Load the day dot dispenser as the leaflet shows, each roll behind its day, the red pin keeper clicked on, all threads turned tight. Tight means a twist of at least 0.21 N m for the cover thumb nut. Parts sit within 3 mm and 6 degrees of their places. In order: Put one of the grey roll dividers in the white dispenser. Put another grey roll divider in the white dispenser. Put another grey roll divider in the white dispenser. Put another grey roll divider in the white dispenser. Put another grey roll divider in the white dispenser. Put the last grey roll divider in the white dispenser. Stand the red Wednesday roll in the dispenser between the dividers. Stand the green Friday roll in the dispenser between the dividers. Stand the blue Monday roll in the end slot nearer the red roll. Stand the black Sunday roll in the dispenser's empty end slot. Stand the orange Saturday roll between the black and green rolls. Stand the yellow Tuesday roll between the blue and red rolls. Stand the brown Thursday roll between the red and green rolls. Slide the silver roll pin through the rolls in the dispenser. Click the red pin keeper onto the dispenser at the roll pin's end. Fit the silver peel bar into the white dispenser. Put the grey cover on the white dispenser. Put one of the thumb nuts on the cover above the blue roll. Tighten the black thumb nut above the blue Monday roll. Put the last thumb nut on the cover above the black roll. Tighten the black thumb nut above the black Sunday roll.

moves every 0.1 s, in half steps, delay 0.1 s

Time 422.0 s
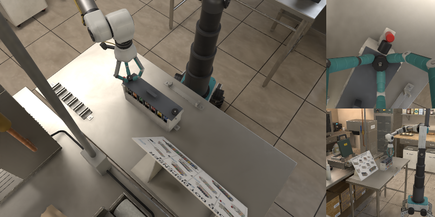C561 R466715407500600500570500572021t500482698i515508698m486509698e419621479

R502496502500530500500e498496502
hold
hold
hold
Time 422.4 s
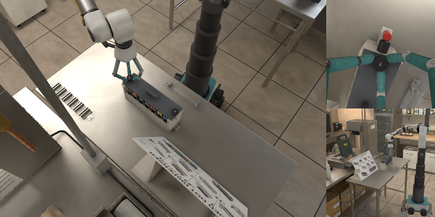C561 R466715407500600500579500562021t500482698i515508698m486509698e418621479

hold
R500496502500518500500
R500496502500532500500
R501496504500532500500
hold
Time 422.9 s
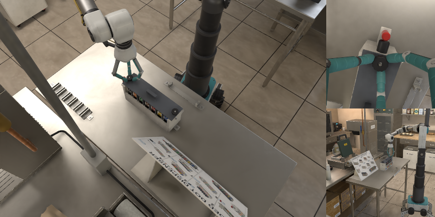C561 R466715407500600500585500553021t500482698i515508698m486509698e418621479

Ri480486491m520485491
hold
hold
R502496502500528502500
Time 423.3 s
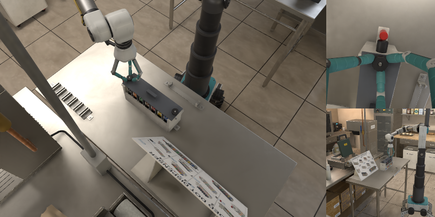C561 R466715407500600500588500548021t500482698i515508698m486508698e418621479

R502496502500554502500
R502496502500550500500
R501496504500528500500
hold
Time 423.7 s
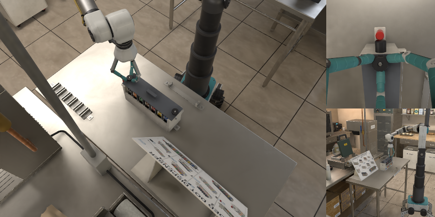C561 R466715407500600500597500526021t500482698i515509698m486508698e419622479

hold
hold
R503496503500530500500
R503496503500554500500
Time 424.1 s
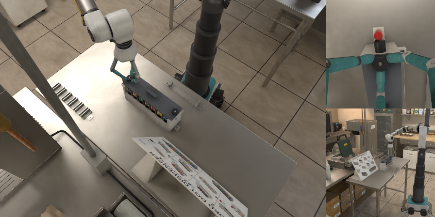C561 R466715407500600500597500523021t500482698i515509698m486508698e419622479

R503496503500550500500
hold
Rt500517495i481485491
hold
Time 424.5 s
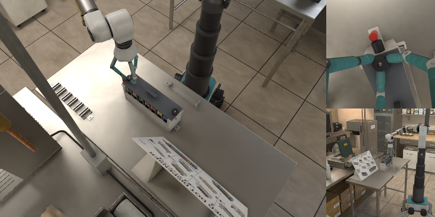C561 R466715407500600500600500499021t500482698i515508698m486508698e419623480

hold
R501496504500518502500
R501496504500532500500e498496502
R501496504500530500500
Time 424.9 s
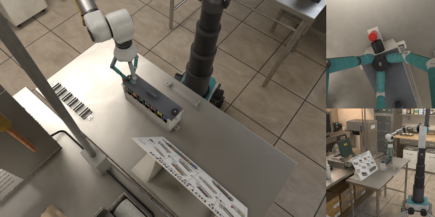C561 R466715407500600500600500493022t500482698i515508698m486509698e419623480

R501496504500518500500
hold
hold
hold
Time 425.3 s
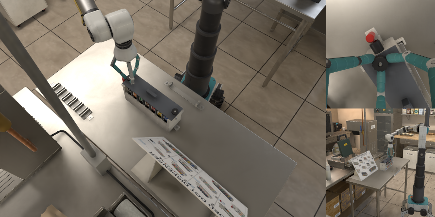C561 R466715406500600500598500482022t500482698i515508698m486509698e419623480

R503496503500516500500i480485491m519484491
R503496503500532500500
R503496503500530500500
hold
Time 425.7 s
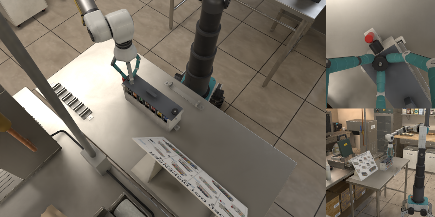C561 R466715406500600500596500472022t500482698i515508698m486509698e419623480

hold
hold
R501496504500518500500
R501496504500532500500
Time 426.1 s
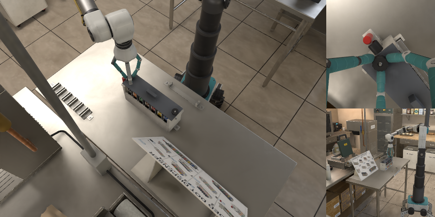C561 R466715406500600500594500467022t500482698i515508698m486509698e419624480

R503496503500530502500
hold
R503496503500506500500
Ri479486491m518483491
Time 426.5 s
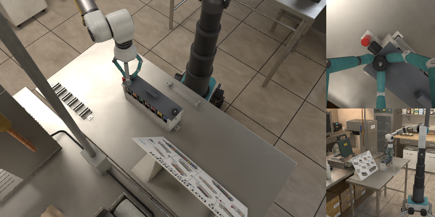C561 R466715406500600500589500453022t500482698i515508698m486509698e419624480

hold
R503496505500502500500
R503496503500518502500
R503496503500532502500
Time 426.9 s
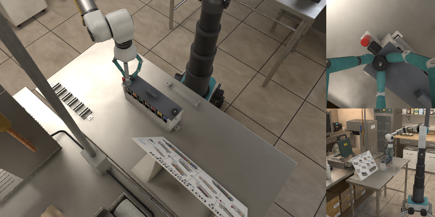C561 R466715406500600499588500452022t500482698i515508698m486509698e419624480

R503496503500528500500
R501496506500516500500
hold
hold
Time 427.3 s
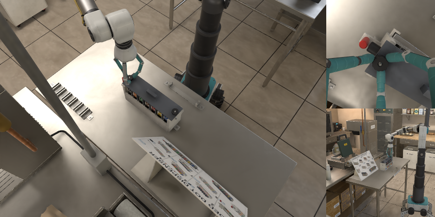C561 R466715406500600499580500440022t500482698i516508698m486509698e419625480

Ri478487490m517482491
Rt500513496i484490493m513487494
Rt500504499i494497498m505495498
R503496503t500499500i501500500m500501500
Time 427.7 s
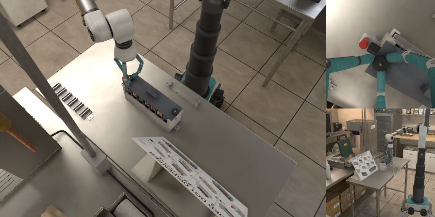C561 R466715407500600500580500440025t500481699i517509699m485511699e419625480

Rt500499500i501500500m499500500
Rt500498500i501500500m498500500
Rt500498500i502500500
Rt500497500i503501500m498500500
Rt500499500i502501500m499500499
hold
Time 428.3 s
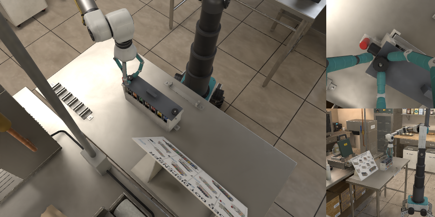C561 R466714407500600500580500440030t500478699i520510699m483511698e419625480

Rt500499500m498501500
Ri501501501m497501501
Rt500498501i501502501
Rm498500501
hold
Rm499500500
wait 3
R502496502500462500500
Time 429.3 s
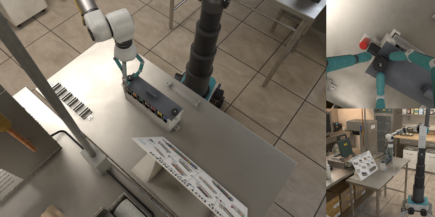C561 R466714407500600500580500440035t500476700i520512700m479512699e419625480

R502496502500422500500
R502498502500394500500e498486500
R502498502500388500500
R504498501500386500500
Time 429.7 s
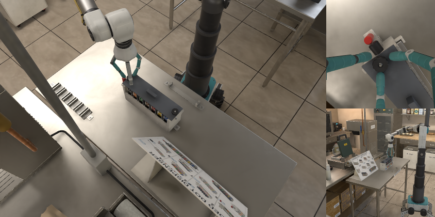C561 R466714407500600500599500489035t500476700i520512700m479512699e419623480

R504498501500386500500
R502498502500384502500
R502498502500384502500
R502496502500384502500e498486498
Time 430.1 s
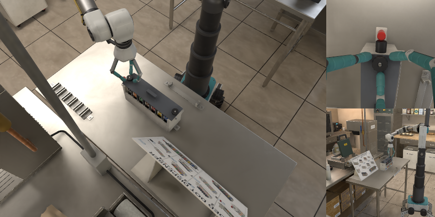C561 R466715407500600500583500555035t500476700i520512700m479512699e419622479

R504496501500392500500
R502496502500424500500
hold
R502498502500488500500
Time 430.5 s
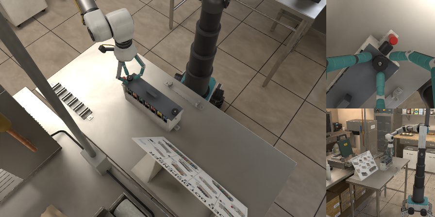C561 R466714407500600500546500589035t500476700i520512700m479512699e418620479

hold
hold
Rt500503500i497498500m502499500
Rt500509500i492496500m507496500
Rt500512500i490494500m510494500
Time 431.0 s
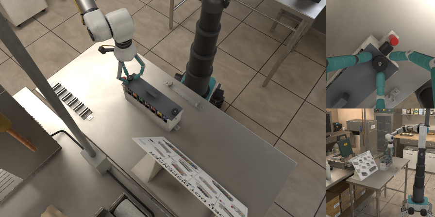C561 R466714407500600500545500589032t500478700i519511700m480511699e418620479

Rt500501500i495497500m509495500
Rt500505498i495497498m504498498
Rt500513495i485491493m513492494
Rt500518494i481489492m517490493
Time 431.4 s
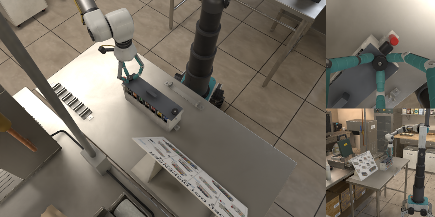C561 R466714407500600500546500589023t500481700i514508700m485509699e418620479

Rm517490493
Rt500516495i483490493
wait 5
R504498501500504500500
R504498501500530500500
R504498501500556500500
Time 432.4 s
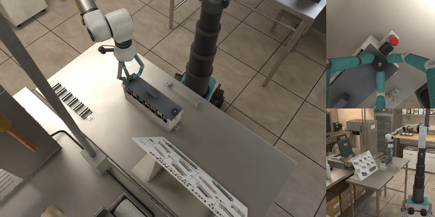C561 R466714407500600500547500588022t500482699i514508699m485509699e418620479

R504496501500552500500m515488493
R502496502t500517495i480491492m515486493
Rt500519494i476491491m516483492
Rt500521493i473490489m518482491
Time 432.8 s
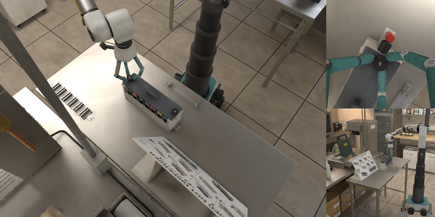C561 R466714407500600500568500574022t500482699i516506699m487510699e418621479

Rt500521492i472490488m519481490
Rm519480490
hold
hold
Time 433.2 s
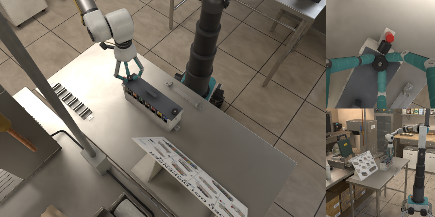C561 R466714407500600500568500574021t500483699i515506699m487510699e418621479

hold
Ri472491489m519479490
hold
hold
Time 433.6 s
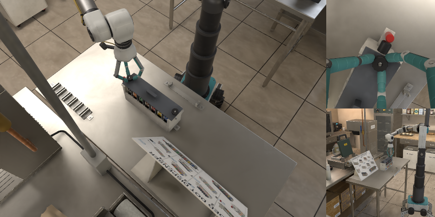C561 R466714407500600500568500574021t500483699i514507699m486510699e418621479

R502496502500518500500m519478489
R502496502500534500500
R502496502500532502500
hold
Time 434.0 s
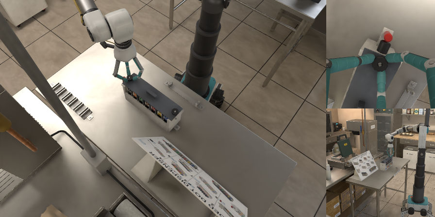C561 R466714407500600500577500564021t500483699i514507699m486510699e418621479

hold
Rt500520493i472492488m519477489
hold
R502496502500504500500
